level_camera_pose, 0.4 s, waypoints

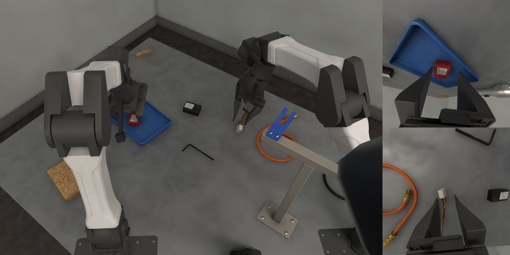R 151 697 592, -26 96 -11, -95 -23 22, 36. L -195 705 603, 4 91 40, -99 -1 13, 58. Camera 741, 0 78 63, 100 0 0
R538674398474596489405477522036 L451676401504591540401499513058

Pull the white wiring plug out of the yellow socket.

R538663398473596490405476521036 L451666402504591541401499513058
